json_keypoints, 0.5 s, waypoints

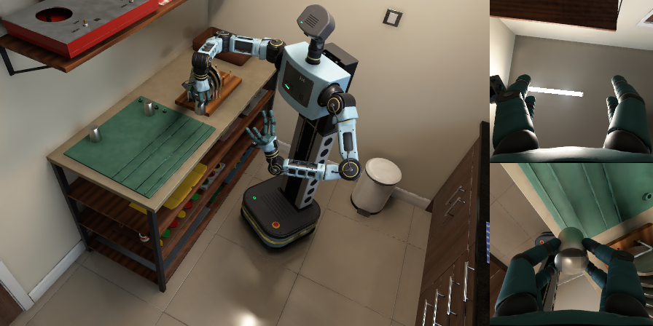R 482 -243 1057, 0 0 -100, 0 -100 0, 28, tips 19 -22 131, 19 22 131, -19 22 131, -19 -22 130. L 411 133 1190, 23 -45 86, 90 43 -2, 112, tips 19 66 131, 19 -66 131, -19 -66 131, -19 66 131. Base. Camera 1153 1021 2128, -43 -55 -72, -84 53 10
{"right": {"points": [481.3, -243.2, 1177.4, 481.6, -219.3, 1057.3, 481.5, -267.2, 1057.4], "thumb": [18.7, -21.9, 130.6], "index": [18.6, 22.3, 130.6], "middle": [-18.6, 22.3, 131.0], "ring": [-18.6, -22.4, 130.0]}, "left": {"points": [383.2, 186.4, 1086.3, 470.5, 161.4, 1188.7, 351.8, 104.3, 1191.3], "thumb": [18.6, 66.1, 131.1], "index": [18.6, -66.1, 131.0], "middle": [-18.6, -66.1, 131.0], "ring": [-18.6, 66.1, 131.0]}, "base": [0.0, 0.0, 0.000]}

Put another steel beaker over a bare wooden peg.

{"right": {"points": [481.4, -242.8, 1177.6, 481.6, -226.2, 1057.6, 481.6, -259.6, 1057.6], "thumb": [18.6, -11.5, 127.3], "index": [19.6, 6.3, 125.6], "middle": [-17.6, 5.3, 125.9], "ring": [-17.6, -7.3, 124.4]}, "left": {"points": [383.7, 186.9, 1086.1, 470.9, 161.9, 1188.6, 352.2, 104.8, 1191.0], "thumb": [18.6, 66.1, 131.0], "index": [18.6, -66.2, 131.0], "middle": [-18.6, -66.2, 131.0], "ring": [-18.6, 66.2, 131.0]}, "base": [-122.3, -43.4, -0.030]}
